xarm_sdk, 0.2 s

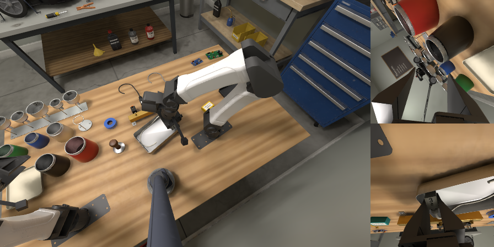R 183 -162 841, 34 0 -94, -5 100 -2, 21. L 302 356 931, 72 -53 -45, 13 74 -66, 75. Camera -107 -36 1446, 39 -26 -88, -56 -83 0
right.set_servo_cartesian([182.9, -162.2, 841.5, -178.7, 19.8, -176.7])
right.set_gripper_position(233)
left.set_servo_cartesian([302.2, 355.7, 931.3, -124.2, 36.6, -148.4])
left.set_gripper_position(850)

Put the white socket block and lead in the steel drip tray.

right.set_servo_cartesian([182.9, -161.9, 841.6, -178.7, 20.1, -176.7])
right.set_gripper_position(120)
left.set_servo_cartesian([302.3, 355.6, 931.3, -124.2, 36.6, -148.4])
